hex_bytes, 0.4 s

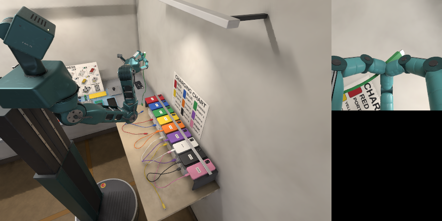R -118 426 954, 52 -8 85, 72 -50 -48, 0, tips 0 -9 136, 5 3 134, -9 5 137. Base. Camera 1016, 2 67 75, 100 -3 0

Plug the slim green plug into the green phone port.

81C6AB9445CA6247ECF9C800800800800800800800800800800800800
